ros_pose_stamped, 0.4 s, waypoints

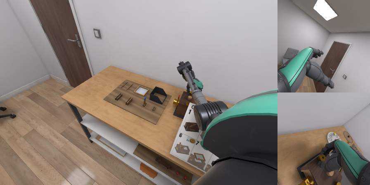R 414 -648 146, -1 0 -100, -48 -88 0, 21, tips 16 28 125, 24 64 126, 6 64 126, -10 43 56, -22 42 51. L 381 460 681, 69 -71 -15, -69 -58 -44, 96, tips 15 12 123, 21 -106 124, 4 -106 125, -13 -107 122, -28 -104 102. Base. Head -30 41. Camera 76 -41 668, 65 -37 -66, -50 -87 0
right_pose: {position: {x: 0.4138, y: -0.6483, z: 0.1456}, orientation: {x: -0.968, y: 0.250, z: 0.005, w: 0.001}}
right_gripper: {position: 0.0213}
right_thumb: {thumb_x: 0.0156, thumb_y: 0.0280, thumb_z: 0.1247}
right_index: {index_x: 0.0245, index_y: 0.0642, index_z: 0.1258}
right_middle: {middle_x: 0.0064, middle_y: 0.0643, middle_z: 0.1256}
right_ring: {ring_x: -0.0097, ring_y: 0.0425, ring_z: 0.0561}
right_little: {little_x: -0.0218, little_y: 0.0415, little_z: 0.0510}
left_pose: {position: {x: 0.3810, y: 0.4601, z: 0.6813}, orientation: {x: 0.614, y: -0.445, z: 0.643, w: 0.111}}
left_gripper: {position: 0.0960}
left_thumb: {thumb_x: 0.0150, thumb_y: 0.0120, thumb_z: 0.1231}
left_index: {index_x: 0.0211, index_y: -0.1056, index_z: 0.1242}
left_middle: {middle_x: 0.0040, middle_y: -0.1062, middle_z: 0.1253}
left_ring: {ring_x: -0.0126, ring_y: -0.1069, ring_z: 0.1215}
left_little: {little_x: -0.0281, little_y: -0.1044, little_z: 0.1022}
base: {forward: 0.0000, left: 0.0000, turn_left: 0.000}
head: {pan: -0.520, tilt: 0.717}

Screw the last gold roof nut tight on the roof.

right_pose: {position: {x: 0.4134, y: -0.6500, z: 0.1462}, orientation: {x: -0.989, y: -0.150, z: 0.006, w: 0.001}}
right_gripper: {position: 0.0294}
right_thumb: {thumb_x: 0.0150, thumb_y: 0.0249, thumb_z: 0.1247}
right_index: {index_x: 0.0245, index_y: 0.0688, index_z: 0.1258}
right_middle: {middle_x: 0.0062, middle_y: 0.0687, middle_z: 0.1255}
right_ring: {ring_x: -0.0097, ring_y: 0.0405, ring_z: 0.0581}
right_little: {little_x: -0.0218, little_y: 0.0405, little_z: 0.0530}
left_pose: {position: {x: 0.3807, y: 0.4595, z: 0.6815}, orientation: {x: 0.614, y: -0.445, z: 0.643, w: 0.111}}
base: {forward: 0.0000, left: -0.0001, turn_left: 0.000}
head: {pan: -0.517, tilt: 0.715}
